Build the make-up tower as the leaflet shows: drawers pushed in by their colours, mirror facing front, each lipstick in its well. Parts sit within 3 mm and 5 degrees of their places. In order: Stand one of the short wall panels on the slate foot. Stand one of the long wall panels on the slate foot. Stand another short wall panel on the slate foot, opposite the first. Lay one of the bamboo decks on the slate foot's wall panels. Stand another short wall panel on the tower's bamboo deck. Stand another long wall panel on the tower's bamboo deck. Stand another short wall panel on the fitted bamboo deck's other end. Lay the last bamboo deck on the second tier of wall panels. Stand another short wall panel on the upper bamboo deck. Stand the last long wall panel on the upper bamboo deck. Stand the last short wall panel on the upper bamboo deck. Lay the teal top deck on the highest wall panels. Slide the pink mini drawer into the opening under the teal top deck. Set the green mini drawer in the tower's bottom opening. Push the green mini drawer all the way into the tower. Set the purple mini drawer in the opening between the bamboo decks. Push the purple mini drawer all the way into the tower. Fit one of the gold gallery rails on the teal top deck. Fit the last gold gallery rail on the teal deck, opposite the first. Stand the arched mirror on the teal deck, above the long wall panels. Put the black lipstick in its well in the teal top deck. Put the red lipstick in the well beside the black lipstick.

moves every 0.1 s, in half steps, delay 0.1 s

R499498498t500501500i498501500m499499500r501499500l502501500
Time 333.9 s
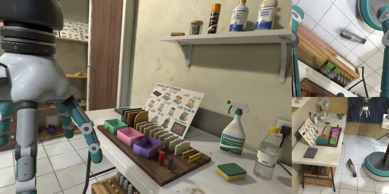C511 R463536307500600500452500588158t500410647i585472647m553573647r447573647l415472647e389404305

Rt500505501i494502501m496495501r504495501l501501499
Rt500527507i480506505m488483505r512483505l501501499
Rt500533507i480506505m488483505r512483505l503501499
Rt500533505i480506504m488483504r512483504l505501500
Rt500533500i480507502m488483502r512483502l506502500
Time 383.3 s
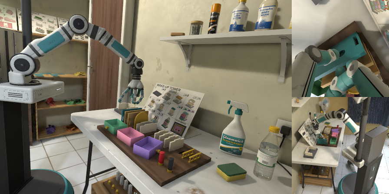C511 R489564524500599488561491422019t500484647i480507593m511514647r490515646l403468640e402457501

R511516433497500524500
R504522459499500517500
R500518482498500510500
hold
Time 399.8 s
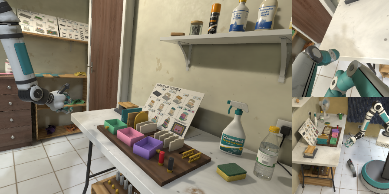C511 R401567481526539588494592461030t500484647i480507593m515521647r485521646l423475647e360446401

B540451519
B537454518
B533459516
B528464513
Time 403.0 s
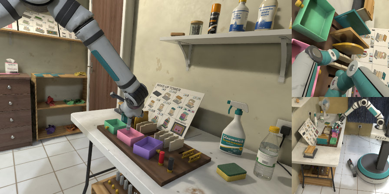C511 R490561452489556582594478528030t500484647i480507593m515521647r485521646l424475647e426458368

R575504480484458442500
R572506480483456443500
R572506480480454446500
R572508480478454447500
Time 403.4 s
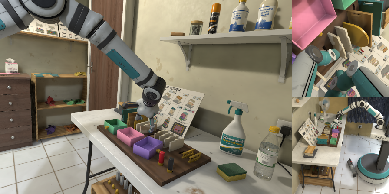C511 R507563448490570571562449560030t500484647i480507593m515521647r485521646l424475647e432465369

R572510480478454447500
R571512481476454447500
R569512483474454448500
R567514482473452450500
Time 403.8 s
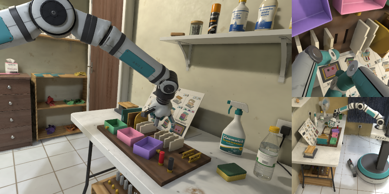C511 R523566443497584554514446583030t500484647i480507593m515521647r485521646l424475647e437474371

R564518482470452452500
R562522483468452454500
R559524486466452458500
R551524488469456464500
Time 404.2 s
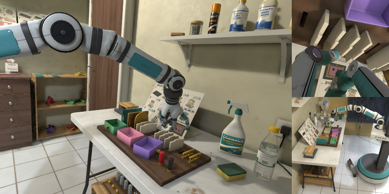C511 R538571439511593536466470589030t500484647i480507593m515521647r485521646l424475647e441484374

R540524492471462469500
R528524492476472478500
R515522495483480486500
R506512498492490491500
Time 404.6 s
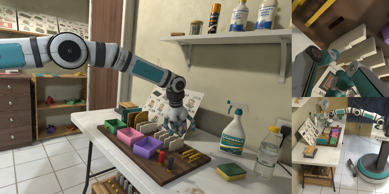C511 R546576437522595521440496580030t500484647i480507593m515521647r485521646l424475647e443495378

hold
hold
R499498498500500500500
R499498498
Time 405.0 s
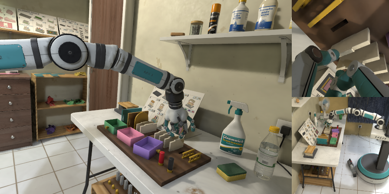C511 R547577437524595520438500578030t500484647i480507593m515521647r485521646l424475647e443496379

hold
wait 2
R497498497
R495498497
hold
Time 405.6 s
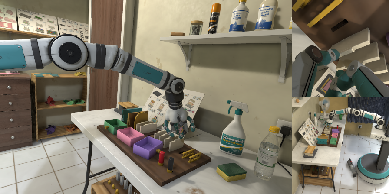C511 R547578437524595519438500578030t500484647i480507593m515521647r485521646l424475647e443496379

R499496498
hold
hold
Rm496494500r504494500
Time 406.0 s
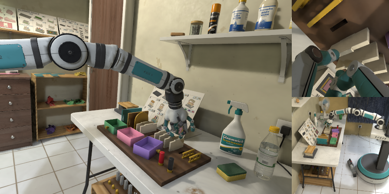C511 R547578437524595519438500578030t500484647i480507593m515521647r485521646l424475647e443496379

hold
Rm496494500r504494500
hold
hold
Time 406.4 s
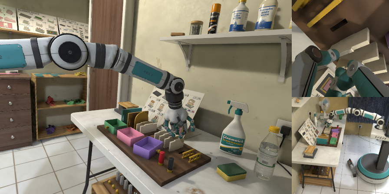C511 R547578437524595519438500578021t500484647i480507593m511516647r489516647l424475647e443496379

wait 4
R499508496
R500516494
R500520497
R499518498
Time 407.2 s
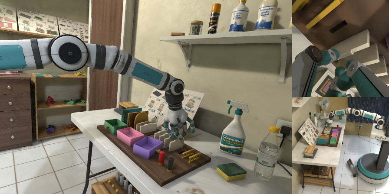C511 R547579437524595519438500578019t500484647i480507593m511515647r489515647l424475647e443497379

R497518497
R497516497
R497510497
R499504498
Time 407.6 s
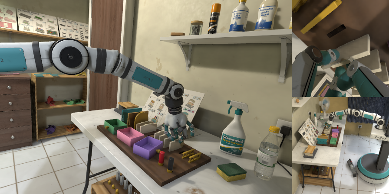C511 R547584437524595519438500578019t500484647i480507593m511515647r489515647l424475647e443499379

hold
hold
hold
Rt500506500m497497500r502497500
hold
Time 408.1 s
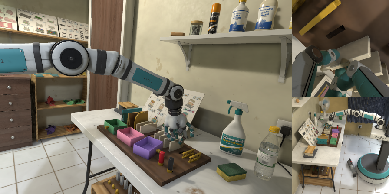C511 R547585437524595519438500578019t500484647i480507593m511515647r489515647l424475647e444500379

Rm497497500r503497500
Rm498496500r503497500
Rm498496499r502497500
Rt500502499m498496499r502496500
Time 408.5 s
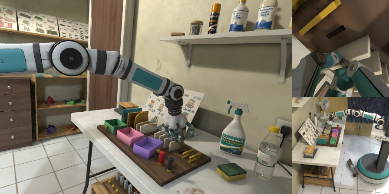C511 R547585437524595519438500578011t500489647i480507593m508512647r492512647l424475647e444500379

Rm497496499r502496499
Rt500504497m497496499r502496499
Rr503495498
Rt500505496
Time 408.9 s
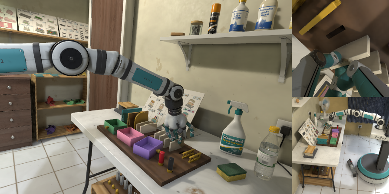C511 R547584437524595519438500578008t500489647i480507593m507509648r493509648l424475647e444500379

Rt500506497
Rt500507497
R499496496
R499484496
R497470497
R489454494498502501500
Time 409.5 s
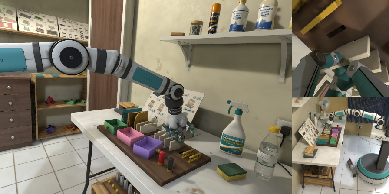C511 R547583437524595520438500578007t500489647i480507593m507510648r493509648l424475647e444499379

R480444489
R465436480497500505500
R454436474495500507500
R456448477497500505500
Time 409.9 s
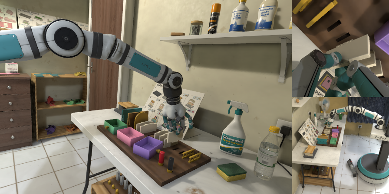C511 R542571434522596518439500579007t500490647i480507593m507510648r493510648l424475647e441487378

R466462482498500504500
R482480489
hold
hold
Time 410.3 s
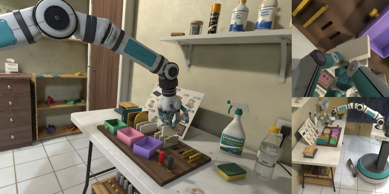C511 R536564431520597516439499579007t500490647i480507593m507510648r493510648l424475647e436476376

hold
hold
B498503499
B494508496
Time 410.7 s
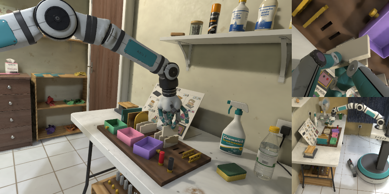C511 R536565431520597516439499579007t500490647i480507593m507510648r493510648l424475647e436476376

B489515493
B485521490
B481526487
R497498500 B477531485
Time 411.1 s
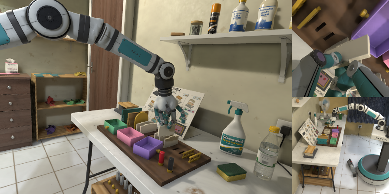C511 R530565430520597516441499580007t500490647i480507593m507510648r493510648l424475647e430476377

B474536483
B472540481
B469543479
B467546477
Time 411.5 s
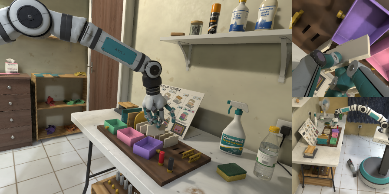C511 R520565429521597515444499583007t500490647i480507593m507510648r493510648l424475647e416476381

B465549476
B464551476
B464551476
B464551475
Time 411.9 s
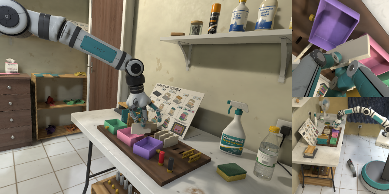C511 R503565429522597513450499587007t500490647i480507593m507510648r493510648l424475647e396476389

B464551475
B465549476
B466547478
B468544479
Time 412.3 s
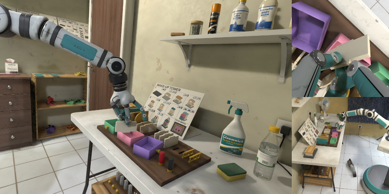C511 R484565430523597511458499591007t500490647i480507593m507510648r493510648l424475647e376476397

B471541480
B474537482
B477532484
B481526487
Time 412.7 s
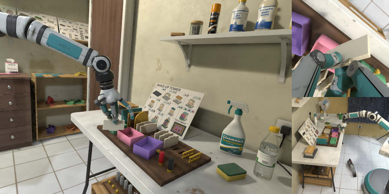C511 R470565432524597510463499593007t500490647i480507593m507510648r493510648l424475647e361476406

B485521490
B488516493
B492510495
B497504498
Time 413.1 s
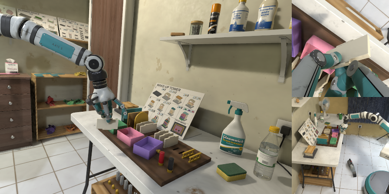C511 R463565433524597509466499594007t500490647i480507593m507510648r493510648l424475647e352476411

B503504498
B510509496
B516517494
B522523491
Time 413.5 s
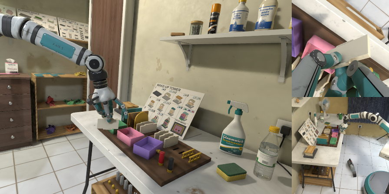C511 R466565434524597509467499594007t500490647i480507593m507510648r493510648l424475647e353476413

B528529489
B533535487
B538539485
B542543483
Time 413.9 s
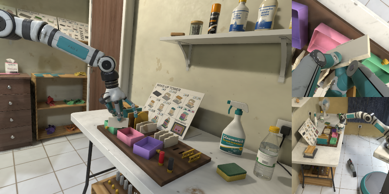C511 R477565443524597508470499595007t500490647i480507593m507510648r493510648l424475647e362476424

B545546481
B546548480
B548549481
B548550481
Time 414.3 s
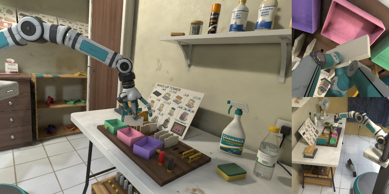C511 R495565453525597507476499597007t500490647i480507593m507510648r493510648l424475647e379476441

B548549481
B546547481
B543544482
B539541484
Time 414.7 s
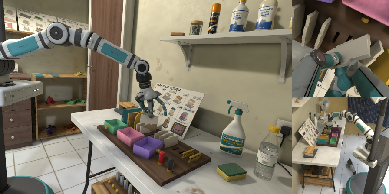C511 R515565464525597505481499598007t500490647i480507593m507510648r493510648l424475647e398476458

B535537486
B531532487
B525526489
B519520492
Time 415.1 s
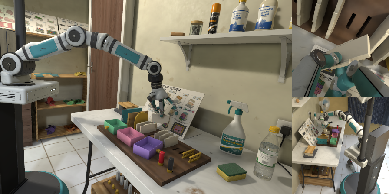C511 R529565471525597504485499599007t500490647i480507593m507510648r493510648l424475647e413476471

B513513495
B506506498
hold
hold
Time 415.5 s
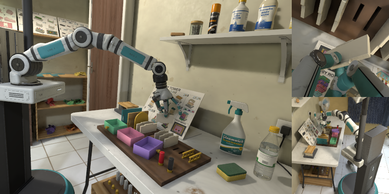C511 R534565473525597504487499599007t500490647i480507593m507510648r493510648l424475647e419475475

hold
hold
R486488520500498500500
R468474546502496499500
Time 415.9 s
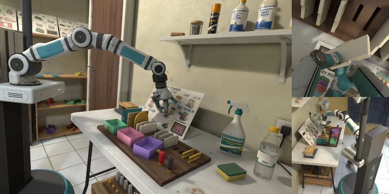C511 R533565473525597504486499599007t500490647i480507593m507510648r493510648l424475647e419476475

R451466571503494500500
R441468588501492502500
R436470600501490502500
R431474607501488502500
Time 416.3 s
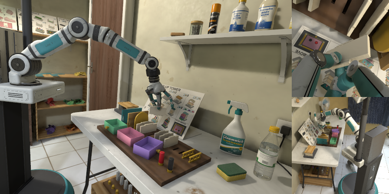C511 R523558490525597506481498598007t500490647i480507593m507510648r493510648l424475647e412464481

R429480608503486500500
R429482608503486500500
R429484608503486500500
R428488609503484500500
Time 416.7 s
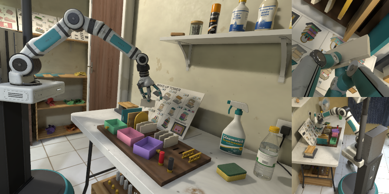C511 R508554514525596510472497596007t500490647i480507593m507510648r493510648l424475647e402453489

R429492608503482500500
R429496608503482500500
R429498608504484499500
R428502609503482497500
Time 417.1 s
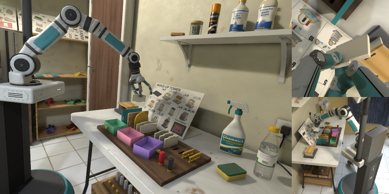C511 R493553539523596514460496591007t500490647i480507593m507510648r493510648l424475647e393447497

R429506608503482497500
R429510608504482499500
R429514608504482499500
R433520606504482499500
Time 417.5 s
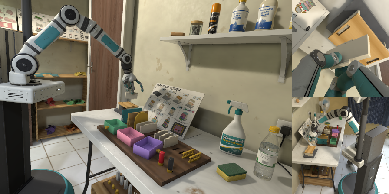C511 R478555563523595519448495585007t500490647i480507593m507510648r493510648l424475647e387445505

R437526596504484499500
R447530580504488499500
R460530555503492500500
R476528534501496502500
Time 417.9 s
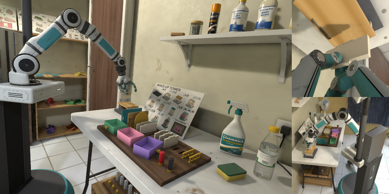C511 R465562583522595524439494579007t500490647i480507593m507510648r493510648l424475647e384447513

R489516515501498502500
hold
hold
hold
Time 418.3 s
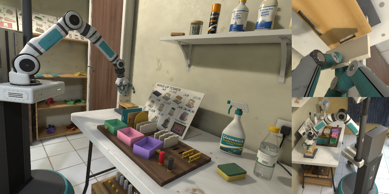C511 R463565586520595524438493578007t500490647i480507593m507510648r493510648l424475647e385449516

hold
hold
hold
R500496497
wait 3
R497506497501496502500
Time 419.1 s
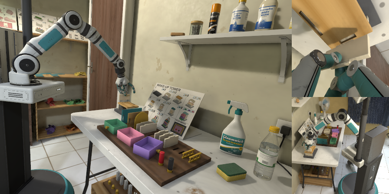C511 R464565586520595524438493578007t500490647i480507593m507510648r493510648l424475647e385449516

R499512496501494502500
R499512496
R497510497
R496508498
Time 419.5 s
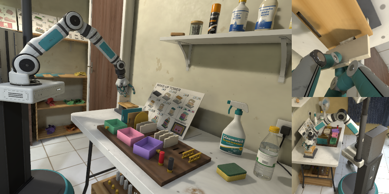C511 R464567586519595525436492577007t500490647i480507593m507510648r493510648l424475647e386450516

R497506497
R499504498
R499504498
R499504498
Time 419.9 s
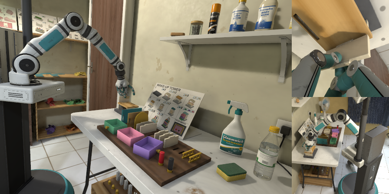C511 R463569585519595525436493577007t500490647i480507593m507510648r493510648l424475647e387451517

hold
R499500498
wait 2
Rt500494500m502503500r498503500l499500501
Rl491497497
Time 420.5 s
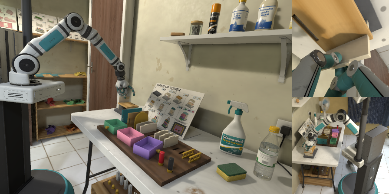C511 R464570586519595525436492577007t500490647i480507593m507510648r493510648l424475647e387451517

Rl491497497
Rt500494499m503503500r498503500l491497496
Rt500496500m503503500r498503500l493498498
Rt500498500r498503500
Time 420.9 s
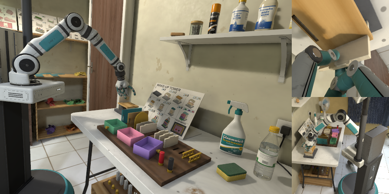C511 R464570586519595525436492577016t500484646i480507593m509513648r491512648l415473644e387451517

Rm501502499r499502499l497499499
Rm500500499l497499499
Rr500500499l496499499
Rl497499499
Rl497499499
Rl497499499
R496494498
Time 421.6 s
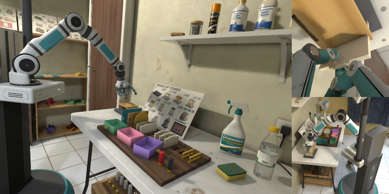C511 R464570586519595525436493577021t500481646i480507593m511515647r489515647l407470642e387451517

R496482498503500500500l497499499
R496466498l497499499
R501458489500498500500l498499499
R508458475498498501500
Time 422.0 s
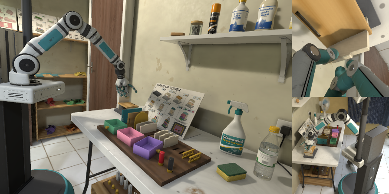C511 R463567586519595526436491577021t500481646i480507593m511515647r489515647l403469641e386449516

R524460451497498503500
R534466426494498505500
R544470404492500507500
R549472392491502508500
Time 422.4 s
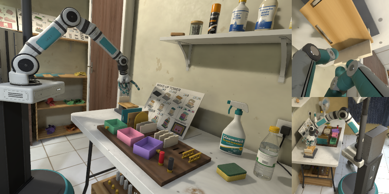C511 R469558573516596524435492576021t500482646i480507593m511515647r489515647l402468640e385446510

R552474386491502508500
R554478385492502507500
R556484384492504507500
R554488382494504508500
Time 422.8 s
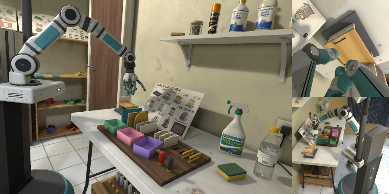C511 R481553548511598518437493577021t500481646i480507593m511515647r489515647l402468640e390446502

R556494384495504510500
R556498384497504508500
R553506383497502508500
R553512383497502508500
